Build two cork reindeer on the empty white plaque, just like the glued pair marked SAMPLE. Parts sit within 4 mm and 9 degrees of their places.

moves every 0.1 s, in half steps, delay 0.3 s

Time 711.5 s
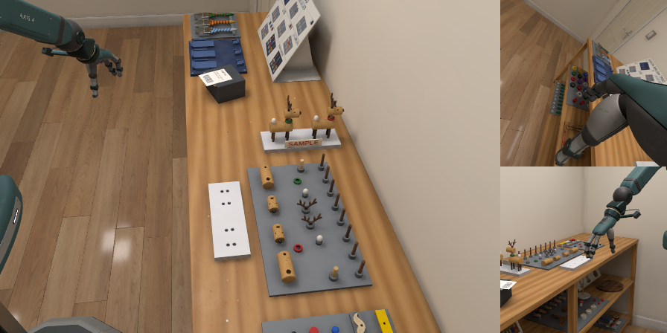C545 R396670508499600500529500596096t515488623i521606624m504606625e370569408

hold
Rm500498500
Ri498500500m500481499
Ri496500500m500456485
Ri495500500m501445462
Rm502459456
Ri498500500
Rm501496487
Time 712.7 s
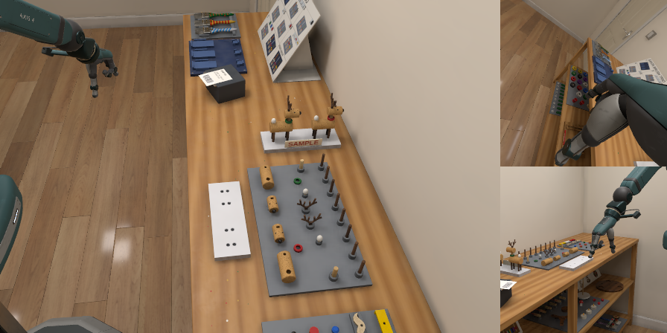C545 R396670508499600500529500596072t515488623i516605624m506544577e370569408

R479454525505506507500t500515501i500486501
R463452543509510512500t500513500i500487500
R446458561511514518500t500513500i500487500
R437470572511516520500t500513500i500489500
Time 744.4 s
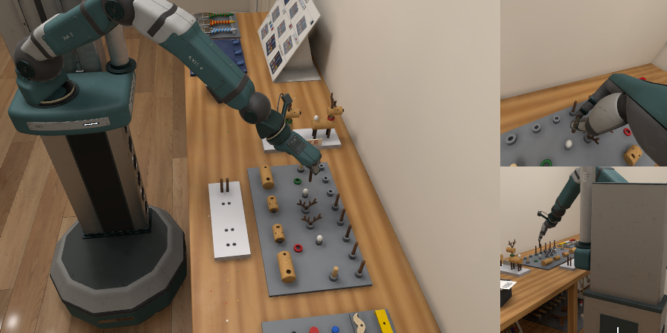C545 R535686438533590529567499426000t515535625i516553626m507543570e431584463

R396512484499508502500
R398516485501510503500
R401522487501510503500
R408526488499510502500
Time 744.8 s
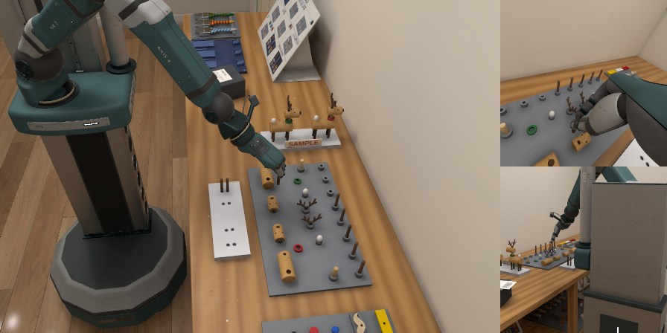C545 R513687435535590527562499422000t515535625i516553626m507543570e422574462

R421530489499508502500
R439532490499506502500
R460534493500504500500
R475532495500504500500
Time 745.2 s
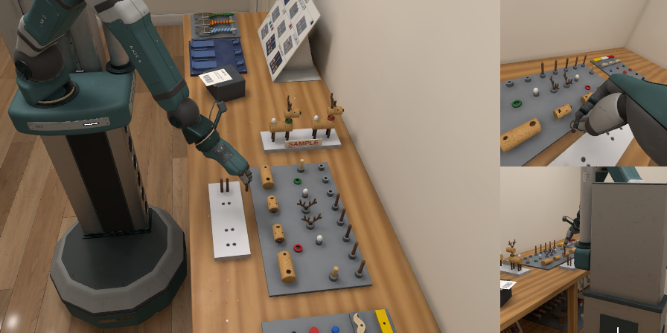C545 R494692432536590524557499418000t515535625i516553626m507543570e416571460

R489520496
hold
hold
hold
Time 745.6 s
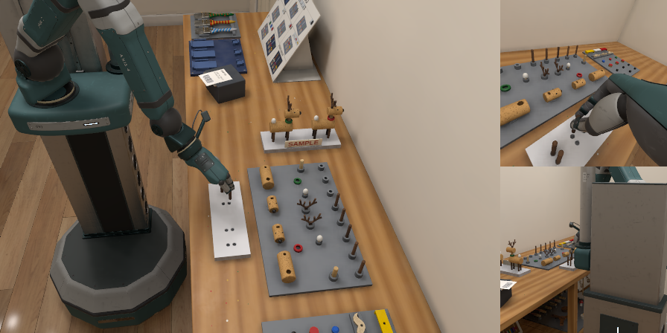C545 R488699431537590523555499416000t515535625i516553626m507543570e418573458

R500502500502500501500
R500506500503504502500
R500510500506504501500
R501510498504504500500
R501510498504504500500
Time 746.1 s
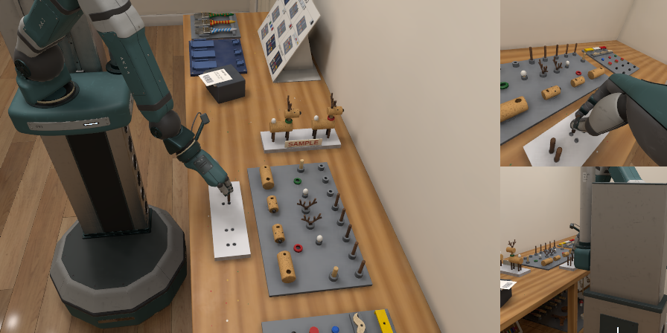C545 R488699431536590524554501416000t515535625i516553626m507543570e418573458

R501510498
R500510500
R500510500
R500510500
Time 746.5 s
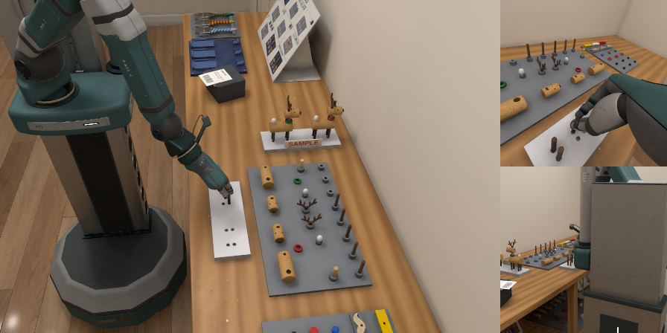C545 R488702431536589526552504414000t515535625i516553626m507543570e419575457

R500510500
R500508500
hold
hold
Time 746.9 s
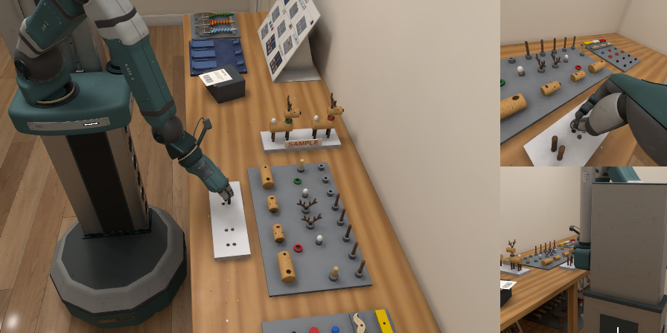C545 R489704431536589526552504414000t515535625i516553626m507543570e421576456

R497500501t500505498i500497499
R498498499t500502500i500499500
R500496500t500499500i500501500
R500492500t500497500i499503500
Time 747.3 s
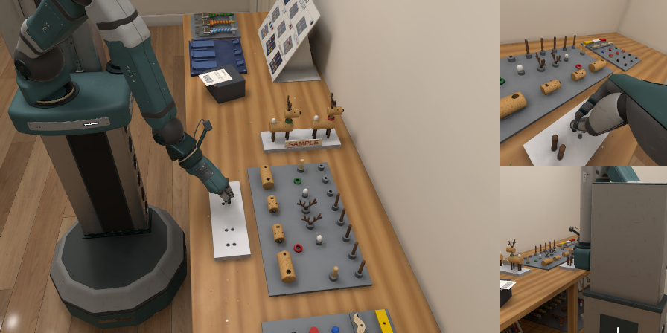C545 R489704431536589526552504414000t515535625i516553626m507543570e421576456

R500482500t500495499i499506500
R503470499t500492499i498516500m500500502
R519456499500498500500t500494499m500500503
R540450498500496500500t500500499i499511499m500500503
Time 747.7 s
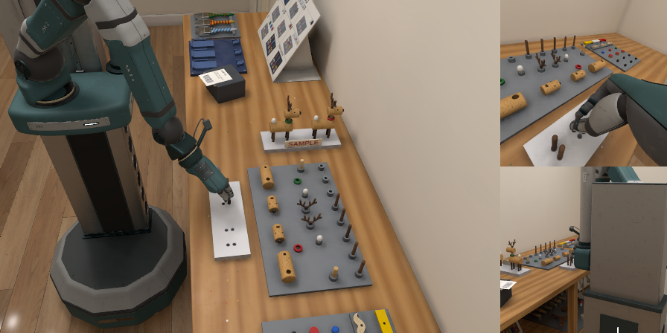C545 R488702431536589526552504414002t515531625i516553626m507543570e420575457

R569454493498494499500t500503500i500500499m500500502
R588466491498492499500
R599476493498492499500t500502500m499500501
R603484493498492499500
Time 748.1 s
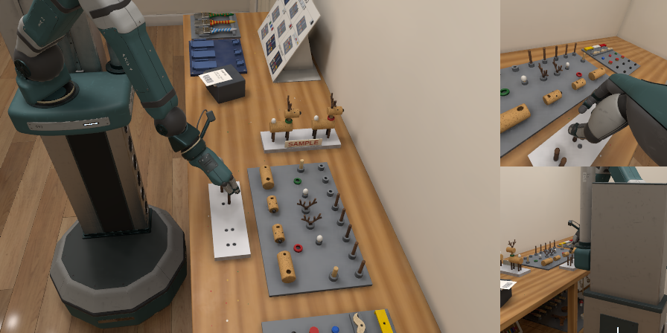C545 R497693430536589526554503416013t515528624i515567626m507543573e417572459

R604488491498492499500
R604492491498492499500
R604496491498494499500
R603500490499494497500
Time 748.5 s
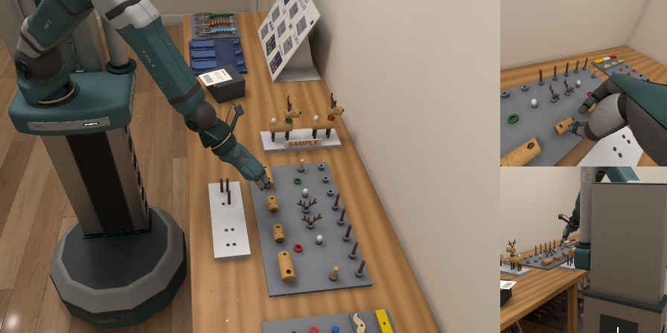C545 R515689429534590527558502419009t515530624i515564626m506543574e425579459

R602506492498494496500
R597510492498494496500
R586514492
R571518493499496497500
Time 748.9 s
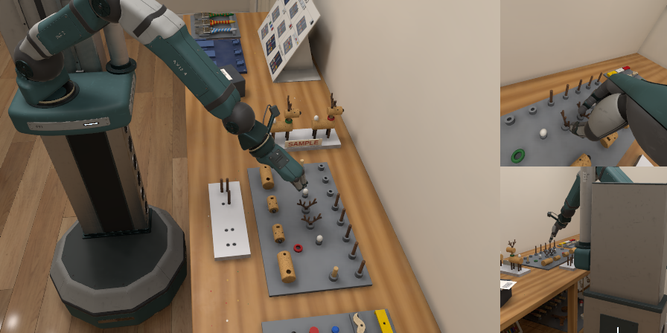C545 R540689427533590528563502422009t515530624i515564626m506543574e435591458

R550524494
R533526496
R515518497
hold
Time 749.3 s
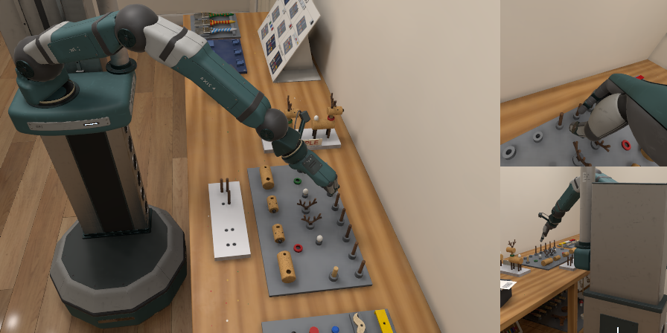C545 R555692426533590529565501424009t515530624i515564626m506543574e443607457

hold
hold
R510508506500498500500
R518516513500496500500
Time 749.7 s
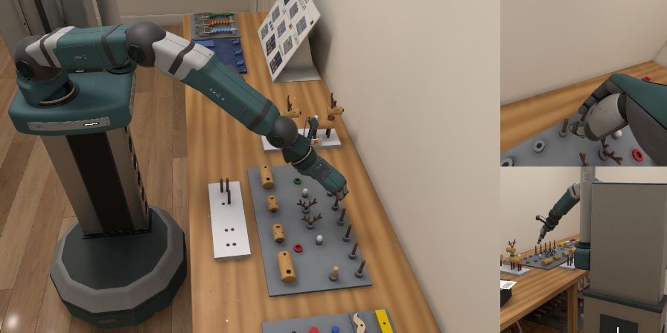C545 R558695426533590529565500424009t515530624i515564626m506543574e444611457

R520526514
R515528511
R508528507500498500500
R502522504
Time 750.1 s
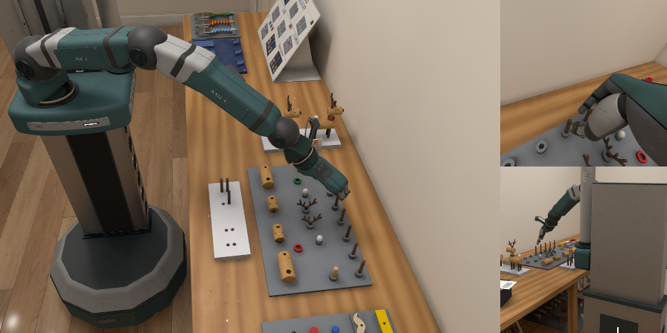C545 R560697428533590529566500425009t515530624i515564626m506543574e446616457

hold
R500504500
hold
hold
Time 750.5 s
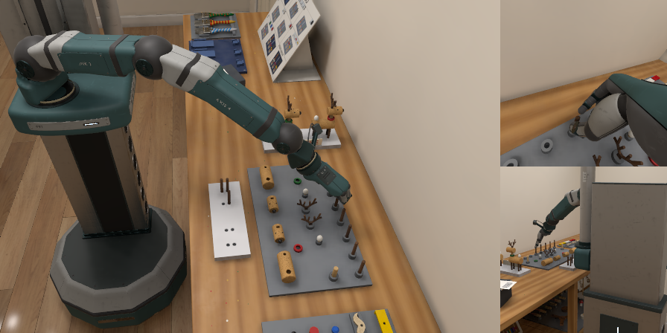C545 R562703429532590529567500426009t515530624i515564626m506543574e447620458

Rt500504500i501494500
hold
Rt500504500i501494500
Rt500504500i500494500
